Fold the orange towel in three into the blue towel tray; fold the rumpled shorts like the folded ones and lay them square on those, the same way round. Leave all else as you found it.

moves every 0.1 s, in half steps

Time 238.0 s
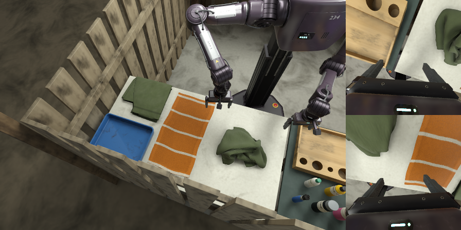C563 R541764390500600500400500508110e514665452 L639767355500600500400500508110e690738425

R501500502 L501500502
L498500501498502501500
L490500500495506504500
R502498503 L476500501488514507500
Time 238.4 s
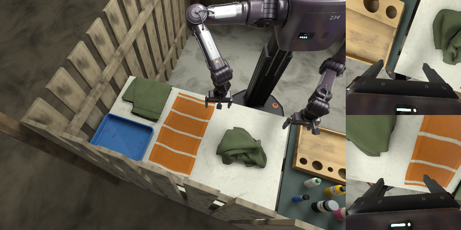C563 R541764390500600500400500508110e514664451 L637767354498600497401499512110e690738425

L458498502480524513500e510504513
L449498507474536515500e515506519
L458498518474548513500e519508531
L482502535478554507500e526510543
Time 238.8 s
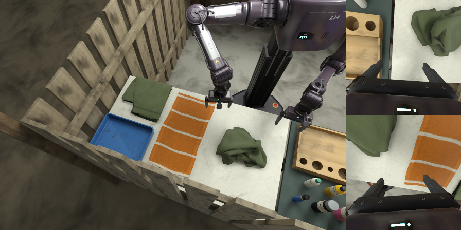C563 R541764390500600500400500508110e514665452 L627767357486597482409494542110e693739430

L509506547483556501500e532510554
L526508553486560496500e536508558
L541508559491564492500e538506562
L559510565494564487500e539502563
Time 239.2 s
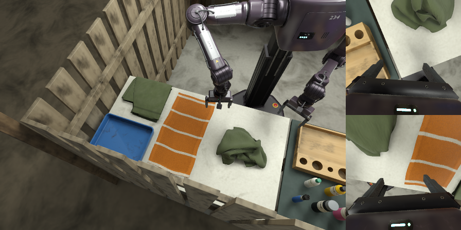C563 R541764390500600500400500508110e514665452 L634768369481596482438503578110e701741442

L580512569501562482500e544496565
L596510570505558478500e544490562
L597506569510556477500e540488557
L590502566511552479500e538486552
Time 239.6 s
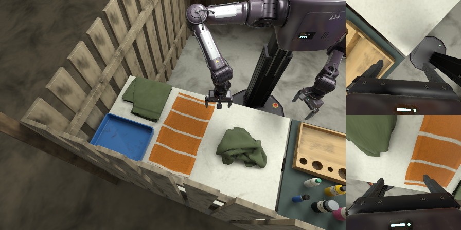C563 R541764390500600500400500508110e514665452 L654770384490599492478505597110e710739457

L579498558509546483500
L566496548509538485500
L550496537506530488500
L533496525504520492500
